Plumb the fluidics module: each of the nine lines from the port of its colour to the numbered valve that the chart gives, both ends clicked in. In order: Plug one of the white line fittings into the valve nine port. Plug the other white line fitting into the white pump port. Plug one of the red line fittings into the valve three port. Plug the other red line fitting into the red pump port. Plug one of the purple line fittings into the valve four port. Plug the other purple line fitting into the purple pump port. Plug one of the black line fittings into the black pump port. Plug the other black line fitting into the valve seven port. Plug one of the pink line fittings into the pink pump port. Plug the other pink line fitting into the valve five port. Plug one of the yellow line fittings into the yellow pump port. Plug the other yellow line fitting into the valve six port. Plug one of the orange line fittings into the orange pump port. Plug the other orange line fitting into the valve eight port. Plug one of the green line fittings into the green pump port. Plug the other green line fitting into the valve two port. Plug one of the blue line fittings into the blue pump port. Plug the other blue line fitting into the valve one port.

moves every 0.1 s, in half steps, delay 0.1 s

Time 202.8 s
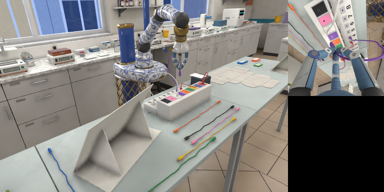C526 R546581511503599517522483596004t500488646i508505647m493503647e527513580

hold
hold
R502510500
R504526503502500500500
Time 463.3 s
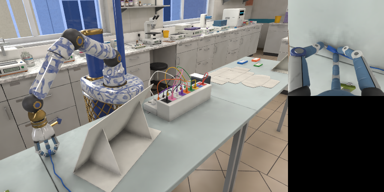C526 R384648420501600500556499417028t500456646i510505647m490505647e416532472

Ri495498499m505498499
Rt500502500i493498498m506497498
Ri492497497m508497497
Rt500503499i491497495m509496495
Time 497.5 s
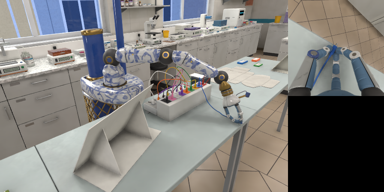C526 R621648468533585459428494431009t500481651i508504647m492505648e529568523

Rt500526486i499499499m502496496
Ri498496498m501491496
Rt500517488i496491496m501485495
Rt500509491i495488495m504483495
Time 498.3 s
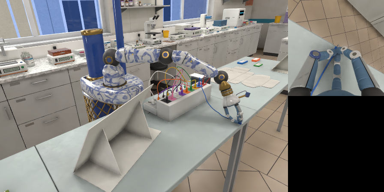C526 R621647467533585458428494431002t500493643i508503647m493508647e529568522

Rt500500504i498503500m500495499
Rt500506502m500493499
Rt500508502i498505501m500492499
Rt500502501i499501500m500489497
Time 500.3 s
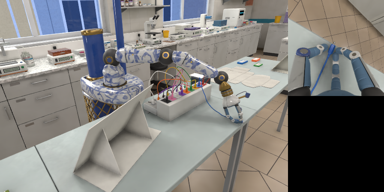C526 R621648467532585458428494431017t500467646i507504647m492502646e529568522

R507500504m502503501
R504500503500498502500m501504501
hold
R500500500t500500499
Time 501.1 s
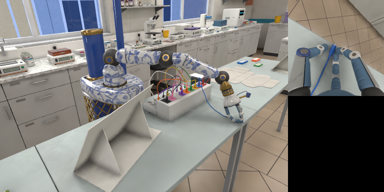C526 R622648468532585458429492430015t500469646i507504647m493503646e529571522

Rt500502502
Rt500502501
Rt500502501
Rt500503501
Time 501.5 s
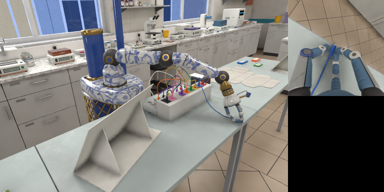C526 R622648468532585458429493430014t500471648i507504647m493503646e529571522

Rt500504501
Rt500505500
Rt500508498
Rt500509497
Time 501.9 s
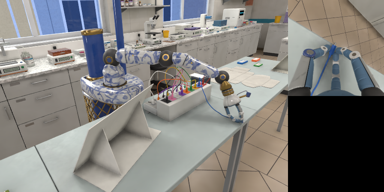C526 R623648468532585458429493430011t500476649i507504647m493503646e529571522

Rt500509496
Rt500509497
Rt500508497
Rm501497500
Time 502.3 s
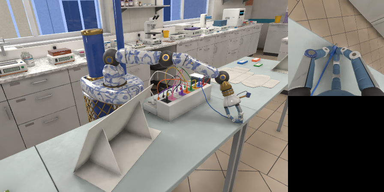C526 R622648468532585458429493430008t500482647i507505647m493506647e529571522

Rt500504498i499499499
R496498499500502500500t500502498i499498498
R492494498500504500500t500501498
R482490500500510500500t500500499i499499500
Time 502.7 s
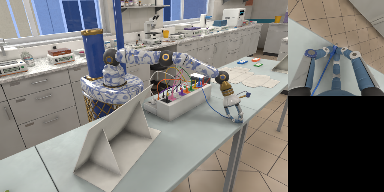C526 R622648468532585458428493431008t500482646i507504646m493506648e529571522

R465488499500518500500
R447488499500528500500t500500502
R429490500500538500500
R415492497500548500500t500502501m501497499
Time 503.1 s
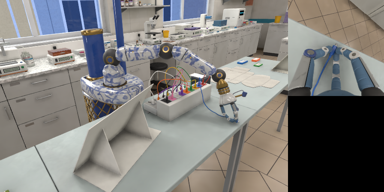C526 R613646468525585454418493443009t500480647i507504647m492505648e530561528

R405496497500554502500t500504499
R403500496500554502500t500505498
R407504495500552502500t500503498i500501499
R415510495500548502500
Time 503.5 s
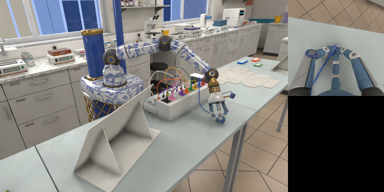C526 R593645467507585447403494476009t500481648i507504647m492505648e529552538

R427512495500542502500
R445512499500532502500t500500499e501512523
R465510499500520502500e502516519
R482506500500510502500m501497499e502512511
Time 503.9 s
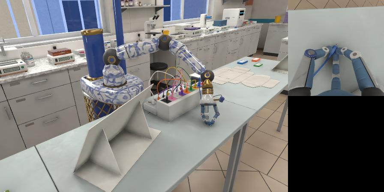C526 R579647466493585447400493502009t500480647i507504646m492504648e529552544

Rt500503498e501506504
Rt500505498i500499500
R500502500t500507497
Rt500505498i502501500m499501500
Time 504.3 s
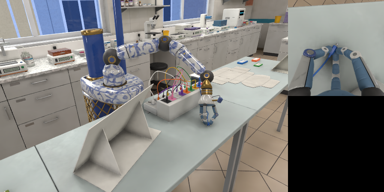C526 R578647466491585447400493505009t500480646i508504646m493503647e529553545

Rt500496499i502502500m497501500
Rt500496499i502502500
Ri503502500m496499500
Rt500495500i503502500m496499500
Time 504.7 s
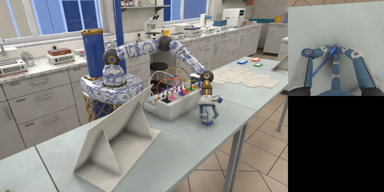C526 R577648466491585447400493505013t500477645i510506646m493504646e529553545

Rt500494501i503502500m495499500
Rt500493501m495500501
Rt500493501m494501502
Rt500493501m494503503
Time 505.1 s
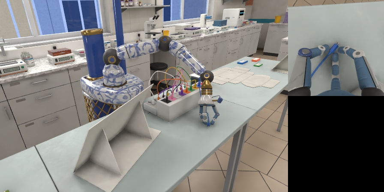C526 R578648466491585447400493505020t500470646i513508646m491503645e529553545

Rt500493501m495504503
Rt500493500m495505502
Rt500494500m495506503
Rt500494500
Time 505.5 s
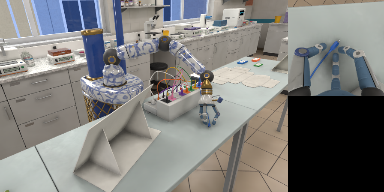C526 R578647466491585447400493505027t500462647i513508646m490505646e529553545

Rt500494499m496504502
Rt500494499m495503502
Rt500497500m495502502
Rt500501500m494500502
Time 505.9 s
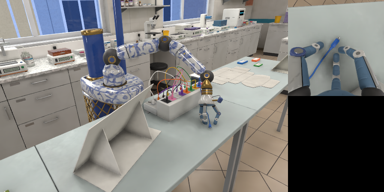C526 R578647466491585447400493505032t500455646i513508646m490507646e529553545

Rt500502501m494499502
Rm494498502
Rt500501500m495497501
Rt500502500
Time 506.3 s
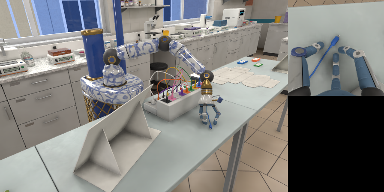C526 R578647466491585447400493505031t500456647i513508646m490506646e529553545

hold
Rt500501500m497498501
R500500500m495501504
R500490500t500499500m496502504
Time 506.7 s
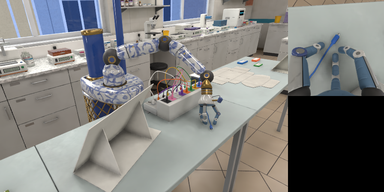C526 R577647466491585447400493505030t500458647i513508646m489504645e529553545

R500478498502498502500m496503504
R500466498503488507500m496505503
R500458498505474513500m500502499
R502462498509456524500m501501497
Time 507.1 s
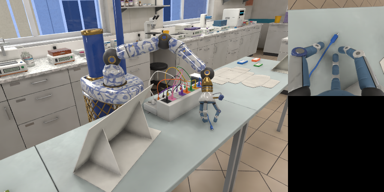C526 R578642466491585448401489499034t500457647i513508646m485508650e529550545

R502470498514442533500
R502480498517428538500
R500488498518420540500
R501494496518416540500
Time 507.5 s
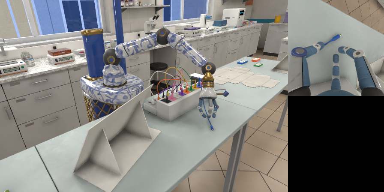C526 R578637466492588454417469454033t500457647i513508646m487508647e526542539

R503494496519414539500
R505492497519412537500
R502492498519412535500
R502494498518410532500
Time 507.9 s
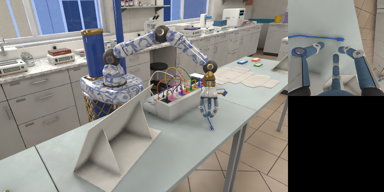C526 R579636466493592462471462412033t500457647i513508646m486508647e524537529

R503494496516410530500
R503494496517410528500
R502494498517408528500
R502494498517408526500
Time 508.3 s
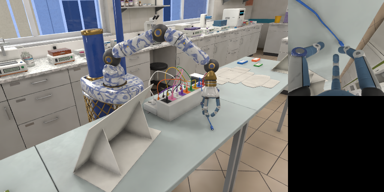C526 R580635466495595470539475411033t500457647i513508646m486508647e520535519

R502496498516408524500
R503498496516406520500
R505498497517408518500
R503498496515406517500
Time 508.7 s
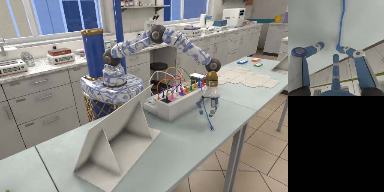C526 R580634466496598479589494454033t500457647i513508646m486508647e517535510

R502500498513404515500
R502502498514406511500
R502504498514406509500
R500506498514404509500
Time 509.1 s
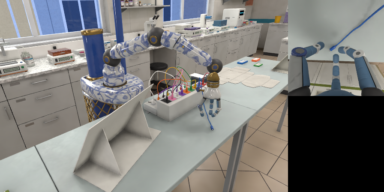C526 R581634466498599488598505522033t500457647i513508646m486508647e514537502

R500506498513406507500
R500510500514408503500
R500512498512414500500
R500520498510428500500
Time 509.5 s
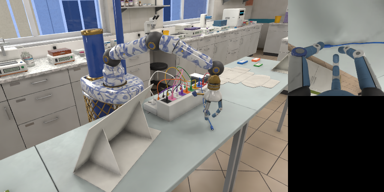C526 R581636466499600497562503578033t500457647i513508646m486508647e512541495

R500524498506446499500
R500524500504468499500
R498520500502484498500
R498512502500494500500
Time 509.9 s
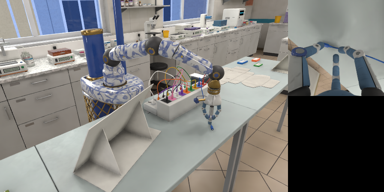C526 R581641466499600502532499595033t500457647i513508646m486508647e511547491

hold
hold
hold
R502504492500486500500
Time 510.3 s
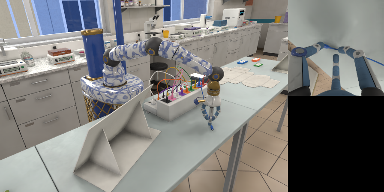C526 R581642466499600501530499595033t500457647i513508646m486508647e511547491

R503508486500472500500
R504510482500466498500
R503510484500468498500
R502512490500480500500
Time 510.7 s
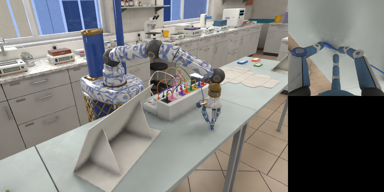C526 R582644463500600502512498599033t500457647i513508646m486508647e511550489

R501516496
R500514500
R498514500
R498510500
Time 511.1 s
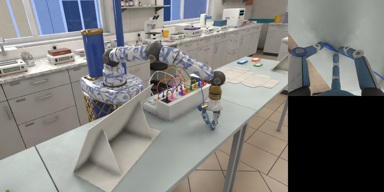C526 R582647463499600502506498600033t500457647i513508646m486508647e512554489

R500508500
hold
hold
R500504502t500501500
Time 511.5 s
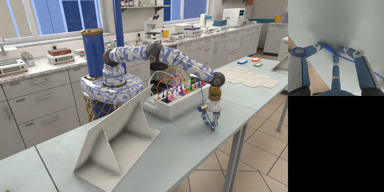C526 R582648462499600501506499600034t500456646i513508646m486508647e512554489

Rt500502500
Rt500503501
Rt500504501
Rt500505501
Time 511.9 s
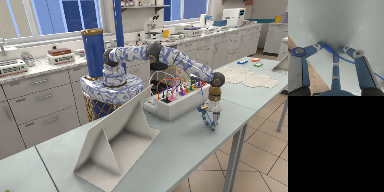C526 R582648462499600501506499600034t500456647i513508646m486508647e512554489

Rt500505500
Rt500504499i494496500m507496500
Rt500501498
Rt500497498
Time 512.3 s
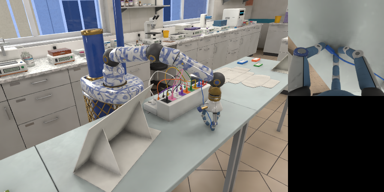C526 R582648462499600501506499600027t500461647i511506647m489506647e512555489

Rt500494499
Rt500492500
Rt500494501
Rt500500501
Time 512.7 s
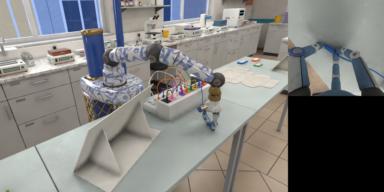C526 R582648463499600502506498600026t500454645i508504646m493504647e512555489

Rt500503501
Rt500504501
Rt500506500
Rt500507500
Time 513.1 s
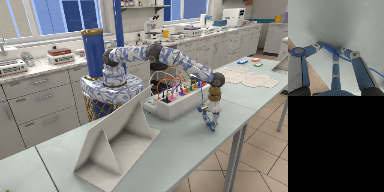C526 R582648462499600502506498600025t500455647i508504646m493504647e512555489

Rt500507499
Ri499500500
R500500500494500501500t500501499i498500500m501500499
R501498504471500500500t500496500i497499500
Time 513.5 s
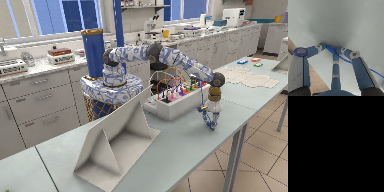C526 R582648462499600501506499600021t500462646i508504647m493504647e512555489

R500496508451500502500t500491500i498499500
R500494512436500503500t500495501i499500500
R500494512432500504500i500500499
R502492513430500504500t500501500
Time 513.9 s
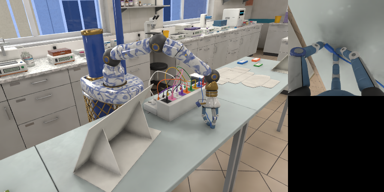C526 R582648463497594466505534594024t500455646i506504647m493504646e517545500

R502490511434500503500t500501500
R502488509447500501500
R501490506463500501500
R500494502479500502500
